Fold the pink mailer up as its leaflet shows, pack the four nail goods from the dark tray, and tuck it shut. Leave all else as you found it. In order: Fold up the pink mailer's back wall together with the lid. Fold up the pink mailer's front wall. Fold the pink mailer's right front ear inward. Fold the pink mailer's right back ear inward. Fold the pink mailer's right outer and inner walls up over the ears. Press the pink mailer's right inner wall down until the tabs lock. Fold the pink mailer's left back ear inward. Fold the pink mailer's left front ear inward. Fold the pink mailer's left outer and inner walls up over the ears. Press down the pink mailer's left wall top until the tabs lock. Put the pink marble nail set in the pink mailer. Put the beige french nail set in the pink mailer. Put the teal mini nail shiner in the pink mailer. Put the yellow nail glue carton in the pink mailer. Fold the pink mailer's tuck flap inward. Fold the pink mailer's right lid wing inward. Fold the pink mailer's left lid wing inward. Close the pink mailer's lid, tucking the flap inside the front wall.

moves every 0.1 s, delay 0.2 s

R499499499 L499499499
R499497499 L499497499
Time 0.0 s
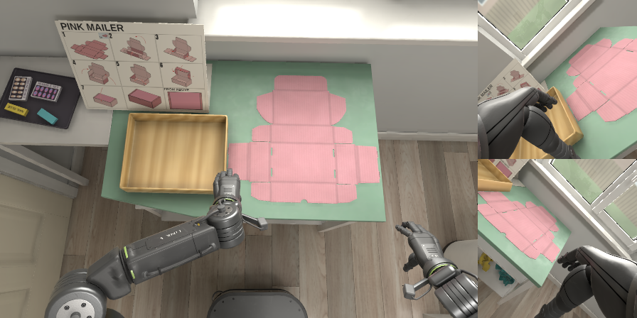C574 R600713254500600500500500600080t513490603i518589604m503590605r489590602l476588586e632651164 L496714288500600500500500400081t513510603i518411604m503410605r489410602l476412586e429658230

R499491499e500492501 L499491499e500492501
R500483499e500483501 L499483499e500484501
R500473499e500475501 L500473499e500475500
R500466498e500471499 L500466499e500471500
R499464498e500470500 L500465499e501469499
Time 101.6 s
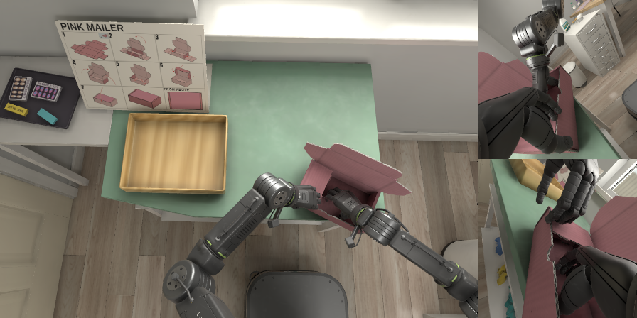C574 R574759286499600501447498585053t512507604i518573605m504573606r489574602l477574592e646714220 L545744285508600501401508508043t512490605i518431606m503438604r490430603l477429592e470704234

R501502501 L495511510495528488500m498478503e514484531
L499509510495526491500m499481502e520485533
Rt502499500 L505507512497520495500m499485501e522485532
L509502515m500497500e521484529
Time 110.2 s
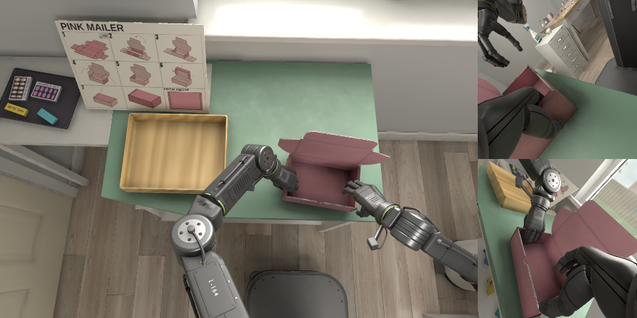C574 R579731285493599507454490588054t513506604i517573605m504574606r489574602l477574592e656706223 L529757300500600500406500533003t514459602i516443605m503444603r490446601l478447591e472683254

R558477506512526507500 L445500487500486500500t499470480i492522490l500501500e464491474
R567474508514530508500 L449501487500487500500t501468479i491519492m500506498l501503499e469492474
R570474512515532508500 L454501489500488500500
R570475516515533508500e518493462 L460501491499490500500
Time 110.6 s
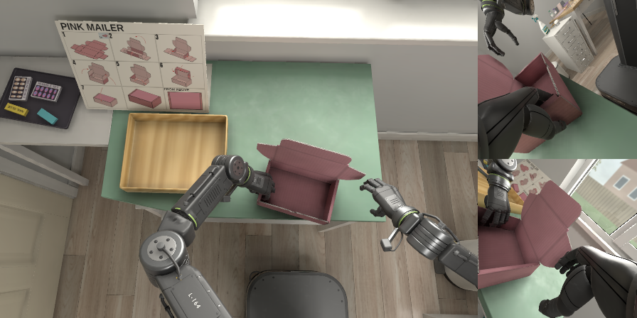C574 R593725287489597520476478595054t513506604i517573605m504574606r489574602l477574592e665703213 L511757297500600501402500519003t514462603i526448604m504445603r490444602l478443592e459680245

R570476519515533508500e511498467 L470501493499493500500i493521490l501502500
R569477522515533507500e505501474
R555482518512527505500e502502483 L492501497500498500500
R535489511 Li489520490l502503499
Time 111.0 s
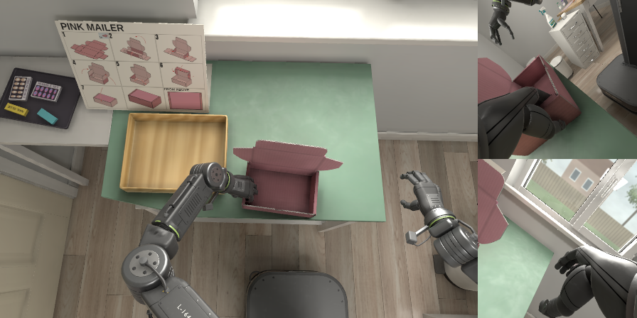C574 R615717293490592538511463592054t513506604i517573605m504574606r489574602l477574592e670701202 L501758295500600500400500510003t514462603i527448604m504445603r490443602l478443592e453679240

R517495505504509501500
hold
Lt504469479i492521489m500507497l501502500
hold
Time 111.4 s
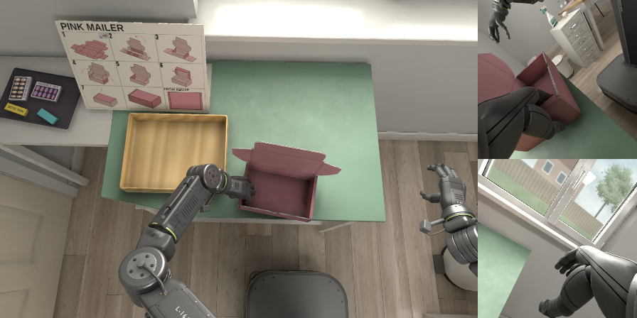C574 R624714296494589545526457587054t513506604i517573605m504574606r489574602l477574592e670701200 L500758295500600500400500509003t513462603i525448604m504445603r490443602l479442591e453678239

hold
L501501500t507470480i499520491r501505498
R500500499 Lt508470481i500519492
R500500498 Li498520491
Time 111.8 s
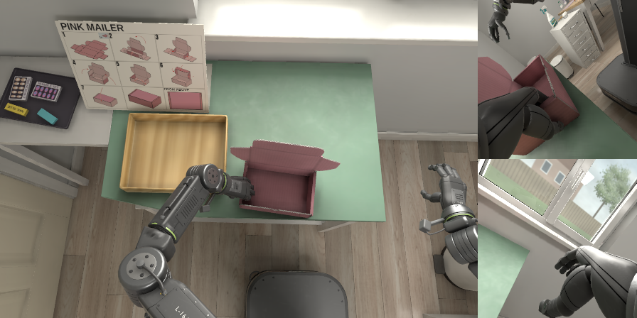C574 R624714296494589546526457586054t513506604i517573605m504574606r489574602l477574592e670702200 L500758295500600500400500509003t510461603i519446604m503445603r490444602l479443591e453678239

Li495522490l499501500
R500499498 Li498521491r500504499
Lt508470481i499520492
hold
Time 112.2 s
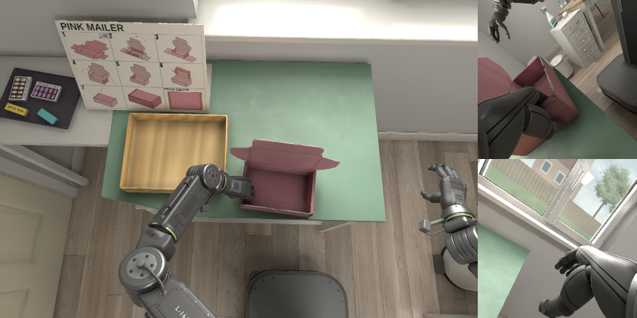C574 R624714296494589546526457586054t513506604i517573605m504574606r489574602l477574592e670702200 L500758295500600500400500509003t511461603i518446604m503445603r490444601l479443592e453678240

Lt508470480i499521491l500502500
Li503518493
Lt505479489i500513496m501505498r500502499l499500500
Lt498495498i493503499m500501500r499500500l500499500
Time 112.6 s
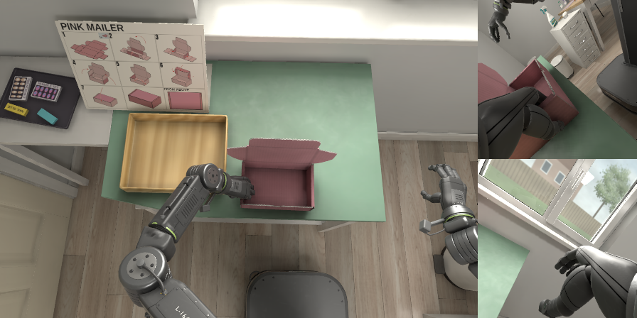C574 R624714296494589546526457586054t513506604i517573605m504574606r489574602l477574592e670702200 L500758295500600500400500509004t514461603i521445605m504445603r491445601l479444592e453678240

Lt497501500i496500500m499499500r500499500l500498500
L501502500t498502500i498499500m499499500r500498500l500497500
Lt499502500i499499500m500498500r501497500l500497500
Lt499502499i499498499m500497500r500497500l500497500
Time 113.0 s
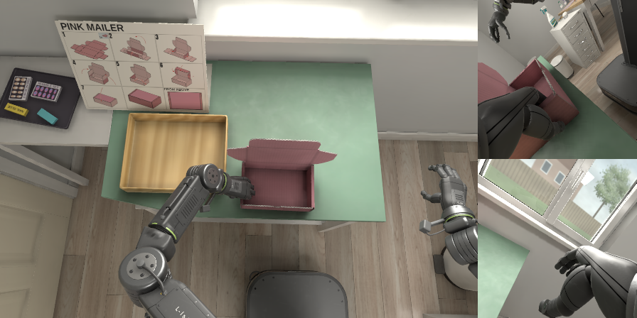C574 R624714296494589546526457586054t513506604i517573605m504574606r489574602l477574592e670702200 L500758295500600500400500509007t511463603i514443605m503443603r490443601l479442592e453679240

Lt500511501i499493500m500492501r500493501l500493500
L500499499t501518501i501493500l499494500
Lt502515501i503496500m500496501r499497501l499497500
Li503500500m501500501r499501500l499501500
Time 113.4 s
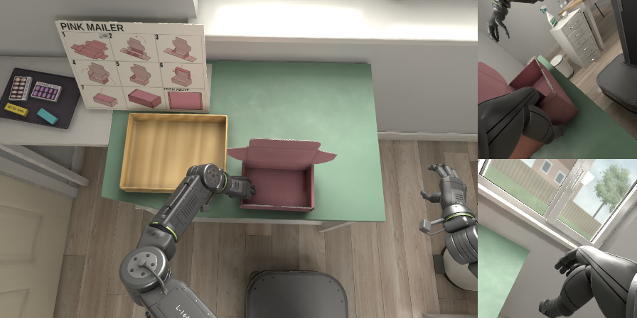C574 R624714296494589546526457586054t513506604i517573605m504574606r489574602l477574592e670702200 L500758295500600500400500509023t511473604i513437605m503437604r490437602l479436592e453679240

Li503503500m501502501r499503500l499503500
Lm500504501l499502500
hold
hold
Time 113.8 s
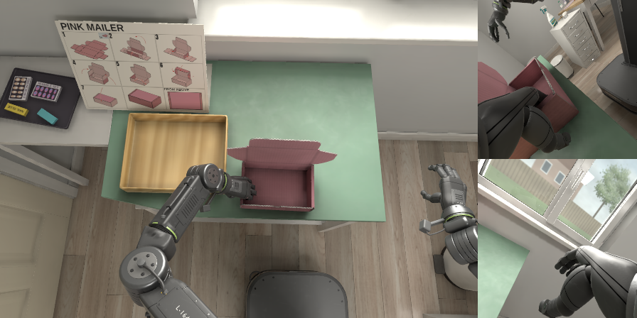C574 R624714296494589546526457586054t513506604i517573605m504574606r489574602l477574592e670702200 L500758295500600500400500509031t512481604i517439605m504437605r489439602l477437592e453679240

L500496499
L500488499
L500478499
L500467499
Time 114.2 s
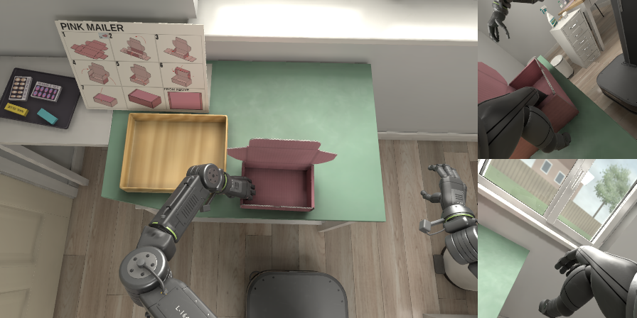C574 R624714296494589546526457586054t513506604i517573605m504574606r489574602l477574592e670702200 L500757295500600500400500509029t512481604i517439605m503440606r489439602l477438592e453678239

L501460502500497500500
L502456512500486500500
L501461518500476500500
L499474516500469500500e489484492
